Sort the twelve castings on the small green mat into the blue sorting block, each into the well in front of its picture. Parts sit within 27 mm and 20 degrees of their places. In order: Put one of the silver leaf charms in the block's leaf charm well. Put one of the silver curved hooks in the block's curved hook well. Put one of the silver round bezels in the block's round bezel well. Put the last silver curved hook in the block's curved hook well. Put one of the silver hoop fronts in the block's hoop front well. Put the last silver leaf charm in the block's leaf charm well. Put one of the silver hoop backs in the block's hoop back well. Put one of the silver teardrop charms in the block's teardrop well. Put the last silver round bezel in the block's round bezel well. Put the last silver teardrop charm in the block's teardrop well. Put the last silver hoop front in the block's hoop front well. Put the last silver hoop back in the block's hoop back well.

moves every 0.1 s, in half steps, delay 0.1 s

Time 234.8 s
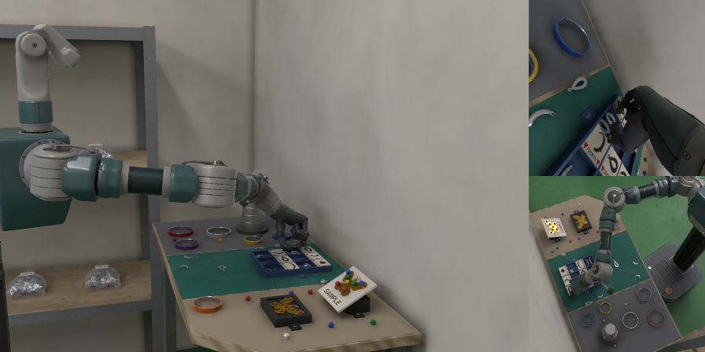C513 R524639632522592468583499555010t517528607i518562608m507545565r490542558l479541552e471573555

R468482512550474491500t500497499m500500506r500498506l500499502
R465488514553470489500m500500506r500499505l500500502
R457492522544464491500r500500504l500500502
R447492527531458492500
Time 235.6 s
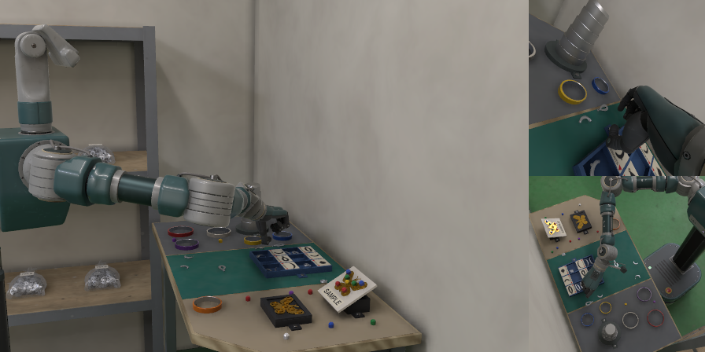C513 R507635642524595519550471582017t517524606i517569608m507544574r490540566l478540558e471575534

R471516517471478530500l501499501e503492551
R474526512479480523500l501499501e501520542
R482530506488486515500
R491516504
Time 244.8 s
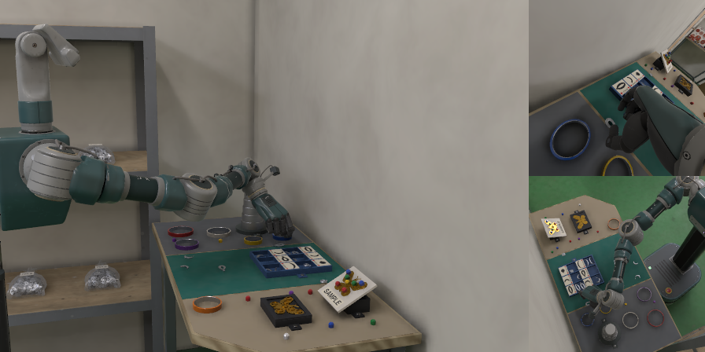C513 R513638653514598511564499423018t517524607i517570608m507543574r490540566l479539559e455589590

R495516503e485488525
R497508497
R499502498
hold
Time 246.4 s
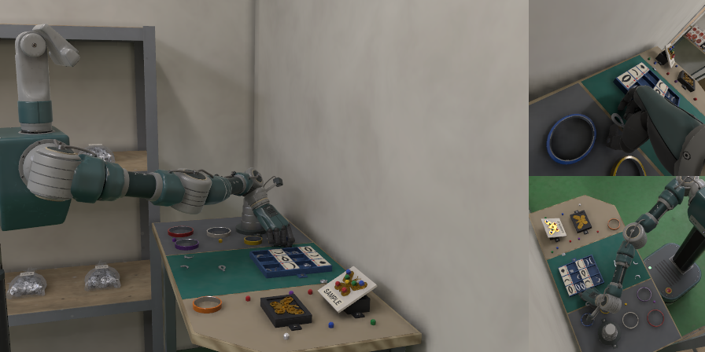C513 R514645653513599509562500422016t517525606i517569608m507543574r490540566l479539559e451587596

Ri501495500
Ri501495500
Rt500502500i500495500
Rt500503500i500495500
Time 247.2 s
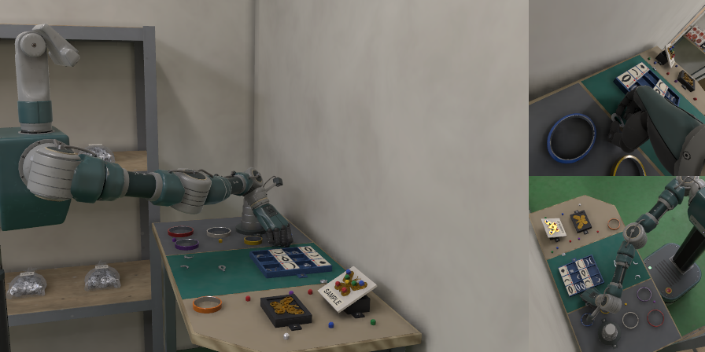C513 R514645653513599510562500422006t517530607i518559609m507543574r490540566l479539559e451587596

Rt500503498m500500497r500500497l500500497
R496498499i501496498
R497490497t500503499m500500497r500500497l501500497
R499480498501500498500m500500497r500500497
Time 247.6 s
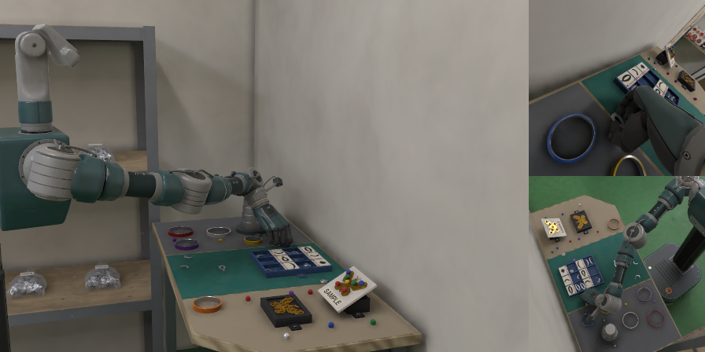C513 R513645653512599509562500422005t518531606i518559608m507544571r490540563l479539557e451587596

R499470498506500491500m500500497l500500498e523484477
R495468495515500483500m500500497r500500497l500500498
R493468488520500479500
R492470483520500479500m500500497r499501498l500501498
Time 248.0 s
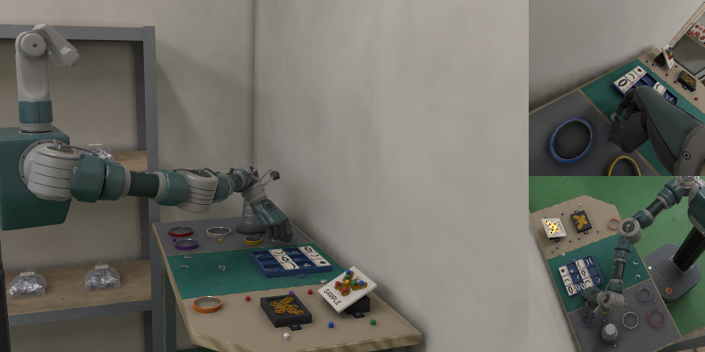C513 R514640653520597516562500422005t518532607i518559608m507544567r491540560l479539554e456585590

R494480490514500485500
R497492497
Rm500501499r500501499l500501499
hold
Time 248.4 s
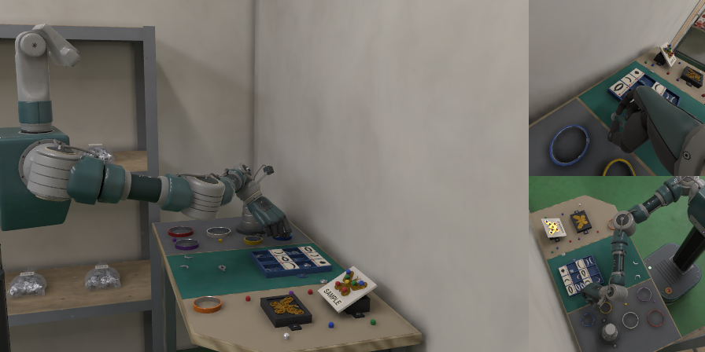C513 R514637651528593524562501422005t518532607i518559608m507544565r490541558l479540552e461587580

hold
R496498499
R495492488
R490484466499496498500
R487480434496492493500
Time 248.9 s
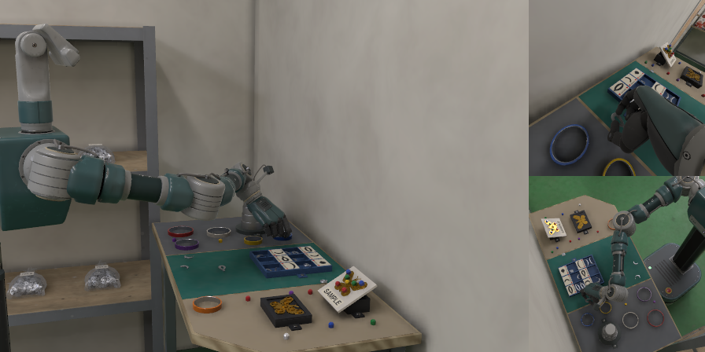C513 R513636651528593524563501422005t518532607i518559608m507545564r490541558l478541552e462586579

R481484402492486490500
R477494384488480491500e531498376
R477502378485476494500e523490367
R478506395478480506500
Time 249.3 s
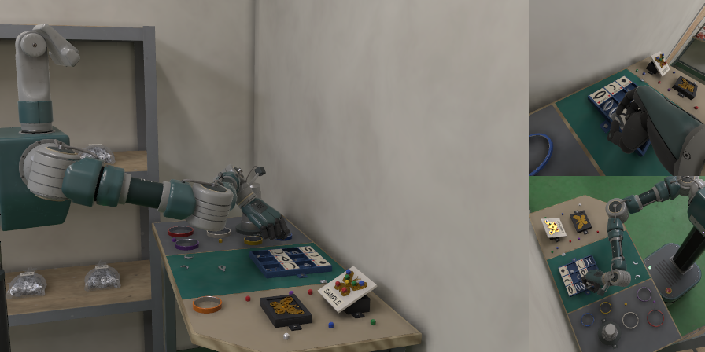C513 R510633633531592522569494428005t518532607i518559608m507545564r490541558l478541552e468587559

R485506424469486525500
R490506452462490540500
R493508465463494546500
R494514469468496541500
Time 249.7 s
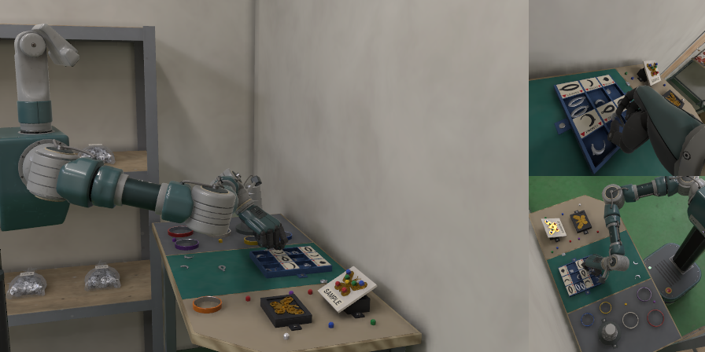C513 R507635615516598507578491438005t518532607i518559608m507545564r490541558l478541552e470584546

R494522476478496529500
R494524484487496517500e500500508
R496520493
R498510499
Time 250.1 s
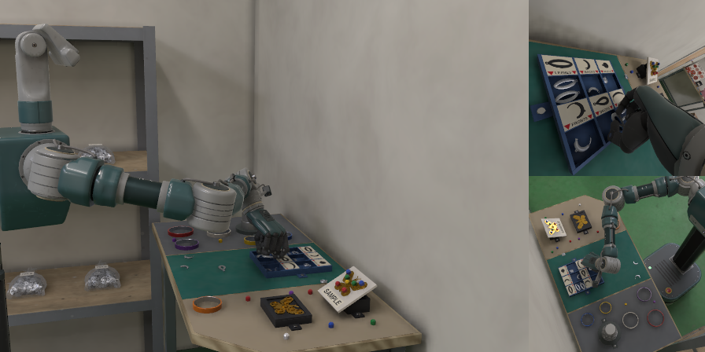C513 R505639609494599490581499442005t518532607i518559608m507545564r490541558l478541552e470583548

R498506499
hold
hold
R498498501
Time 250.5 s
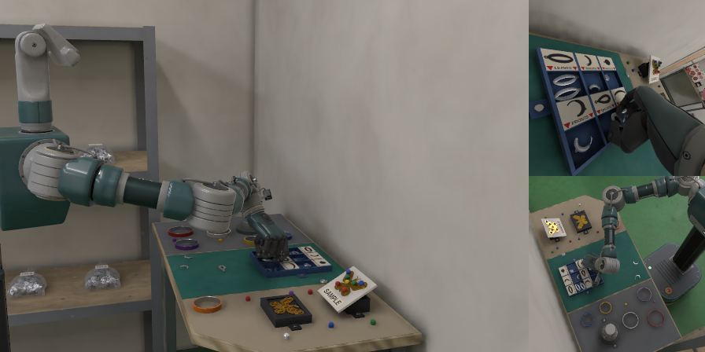C513 R505641609493599489581499442005t518532607i518559608m507545564r490541558l478541552e470584548

hold
hold
R498498501
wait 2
R498500501500502500500i500498499
Rt499500500i500499500
R498498501500502500500t500499500i500501500
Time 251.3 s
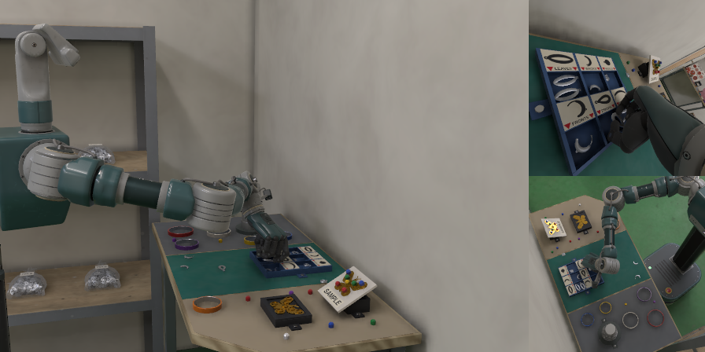C513 R505641609493599490581499441005t518532607i518559608m507545564r490541558l478541552e470584548

R498496499t500498500i500502500
R501484498501504496500t500497500i500503500
R506474493504506493500t500496500i500504500
R516470488514510477500t500493501i499508500m500499505r500498503l501498502
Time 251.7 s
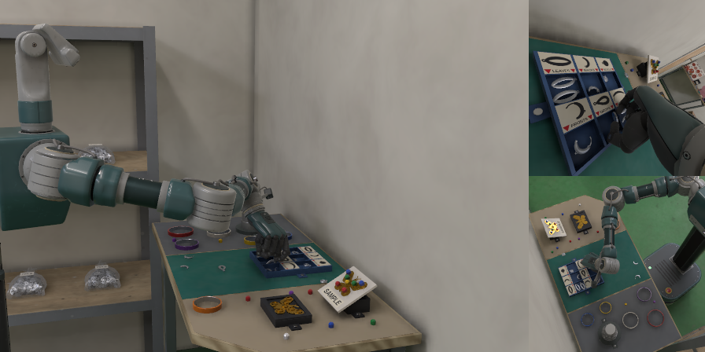C513 R506640609494599490580499440008t518530607i518561608m507545564r490541558l478541552e470583548

R524474480525514461500t500495500m500500506l501497503
R528482474533518453500t499498499m500500506r500499506l500499505
R531488471535522454500m500500505l500500504e494510445
R547492463530534467500l500500502e495506464
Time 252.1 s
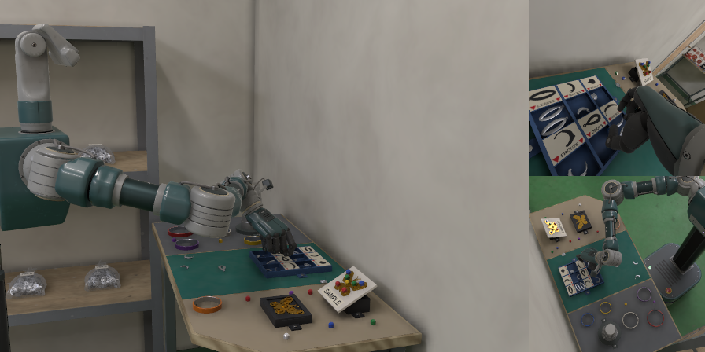C513 R512635605520598508571491430018t517524607i517569608m507544571r490540562l479539556e470584539

R565492451524548481500m500500503r500500502l500500502e498504485
R577496444518556494500r500500502e499506502
R578502440514558504500l500500502e501506519
R573508445504552516500e504498540
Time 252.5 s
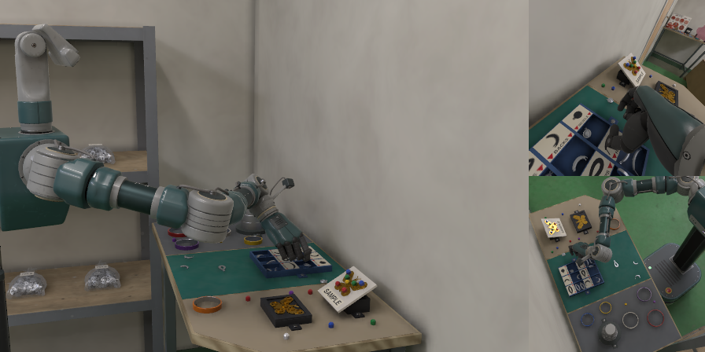C513 R527634595535593513543496410017t517524606i517569608m507544574r490540565l478539559e469585535

R562514454497544528500
R541520470495532526500
R524526481498520516500
R509524490498510506500
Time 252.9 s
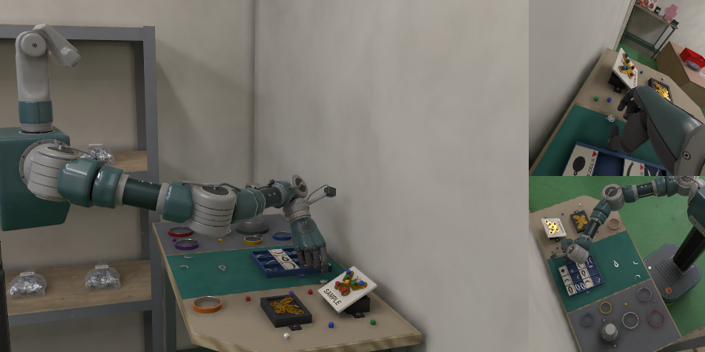C513 R537637587524597504518500402018t517524606i517569608m507544574r490540566l478539559e470584545

R501516496
hold
hold
hold
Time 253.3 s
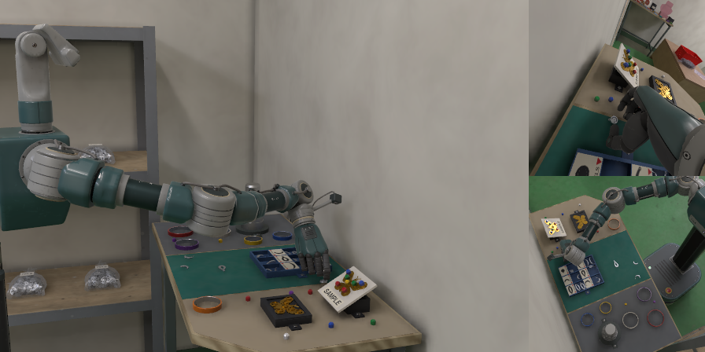C513 R539641585521598503513500401018t517524606i517569608m507544574r490540566l478539559e470585548

R497510495500492500500
R498520491500486500500
R498524491
R497518497500496500500
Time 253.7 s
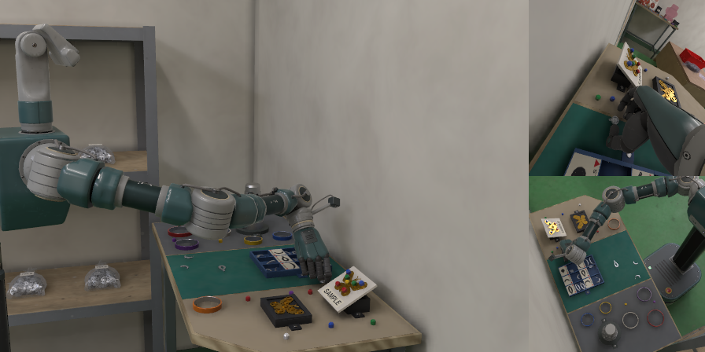C513 R539643585521598503518500402018t517524606i517569608m507544574r490540566l478539559e469586546

R496510501
hold
R498500501
hold
Ri499500499
Rt501503500i500497500
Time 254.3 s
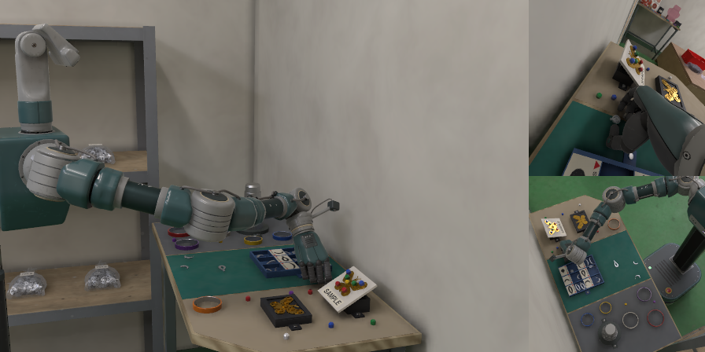C513 R539645584521598504520500402017t517524606i517570608m507544574r490540566l478539559e469588546

Rt501505500i501495500
hold
Ri500495500
Ri500495500
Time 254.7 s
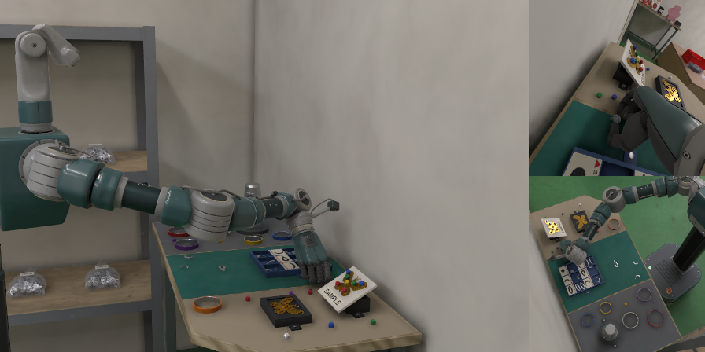C513 R539646584520598504520500402011t517528606i518565608m507544574r490540566l478539559e469588546

Rt500502500i500495500
Rt500503500i501495500
Rt500504500i501495500
Rt500504500i501495500
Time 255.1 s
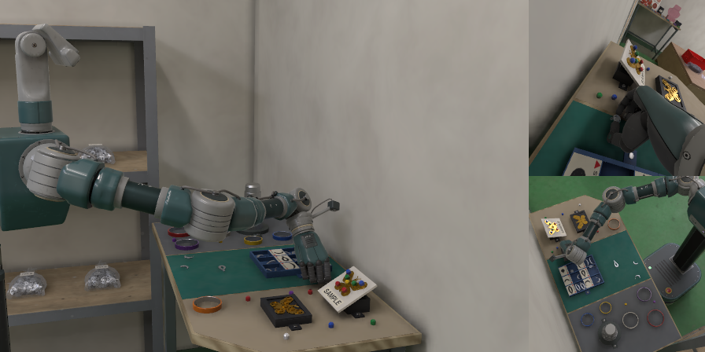C513 R539646584520598504520500402006t518531606i518559608m507544574r490540566l478539559e469588546

Rt500504500i500495500
Rt500500499i500498499
Rt500502498i500498497m500500497r500501498l501500498
R496498501r500500497
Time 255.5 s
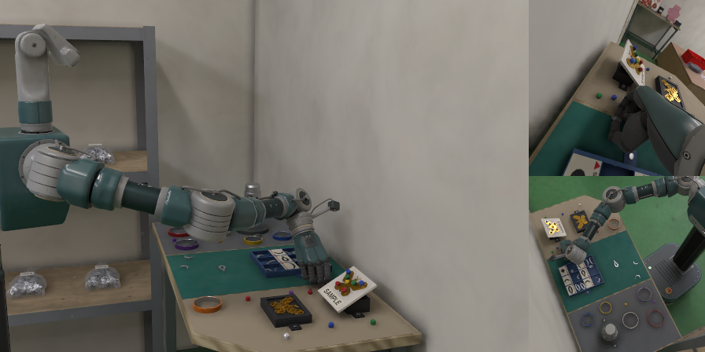C513 R539645584521598504520500402002t518533606i519556608m507544574r490540566l478539559e469588546

R496488501t500504499i500497499m500500497r500500497l501501497
R496478501501500498500m500500497r500500497
R497470503502500492500t500501500m500500497r500500497l500500498
R495468505504500485500t500501500i500499500m500500497r500500497l500500498
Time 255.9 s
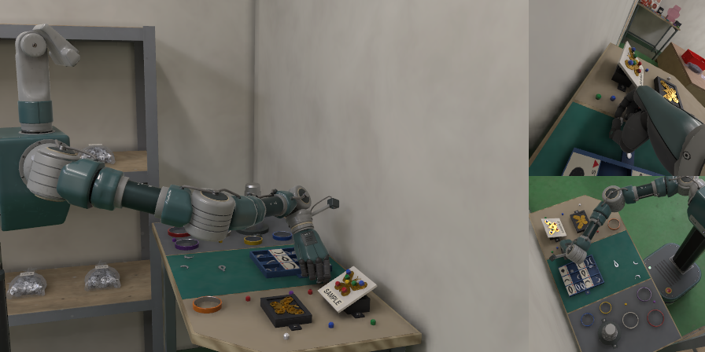C513 R539643584521598504520500402000t518536605i519553606m507544570r490540562l479540556e469587545

R494466509508500477500t500501502i500500502m499499505r500500504l500499504
R491468512508500477500t500504502i500499502e500494475
R492480508506500485500t500504501e502492486
Rt500505500i500498500
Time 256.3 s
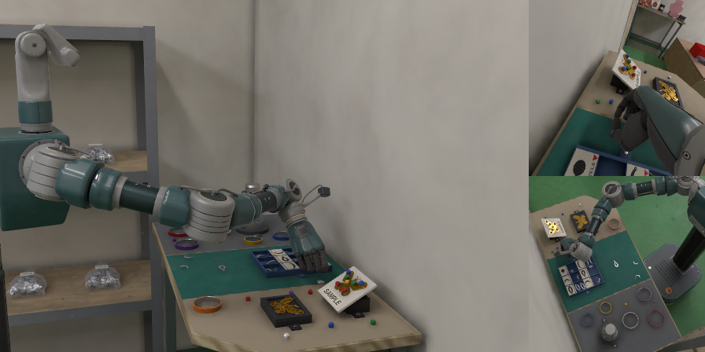C513 R538637586535593509520502402000t518538607i519552608m506543574r490540565l479539559e469586540

R498498501t500501499i500498499
Rt500502499i500496498m500501498r500500499l500501498
R498498499m500500497r500500497l500500498
R500508494498500508500i501497498m500500497l500500497
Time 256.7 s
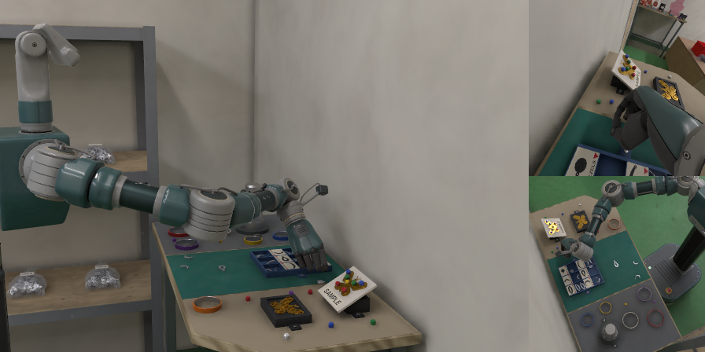C513 R538637587536593509520502402000t517540607i519552608m506543573r490540565l479539559e470585539

R503522488493500517500m500500497r500500497l500500498
R503530490492500521500t501502498r500501498l501501498
R502532494492500521500m500501498l500501498
R499526498494500513500t500502499r500501499
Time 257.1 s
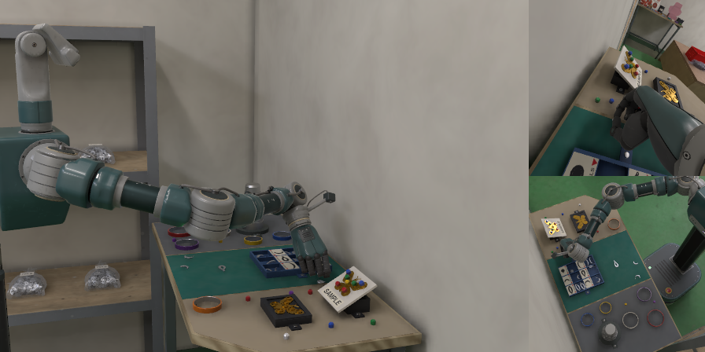C513 R539641584525597506520501402000t518540606i520551608m506543569r490541562l479540556e470586542

R498518499
R498508499
R496504499500500500500t500502499
Rt500503498i500497498m500500498r500500499l501500499
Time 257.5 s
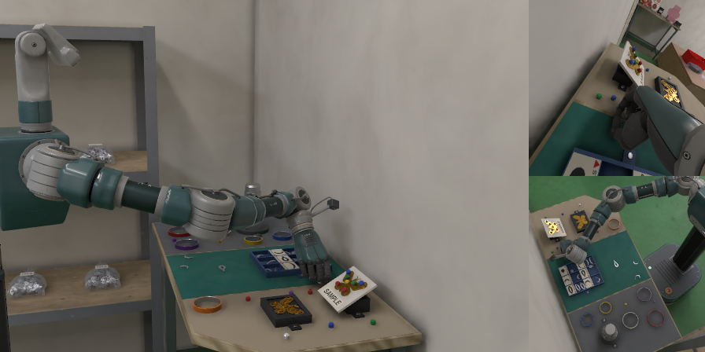C513 R539644584521598504520500402000t517540606i520551608m506544568r490541561l478540555e469587546

Rr500501498
Rt500504499i500496498m500500498r500500498l500500498
R496502499500502500500t500501500i500500499m501500500r499500500l500501500
Rt500493501i499509500m500500502r500500502l500500503
R498502501500502500500t500486501i498517500m500497505r500500504l500499503
R498500501500502500500t500486503i498516501m500498505l500499502
